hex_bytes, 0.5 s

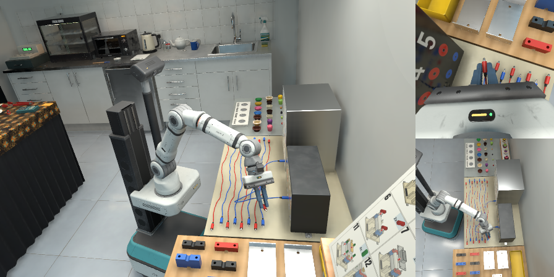R 128 811 883, 13 82 -56, -97 -1 -24, 11. Base. Camera 909, -5 49 87, 99 11 0

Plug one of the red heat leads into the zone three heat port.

7B073E66AA947FF452FFF800800800
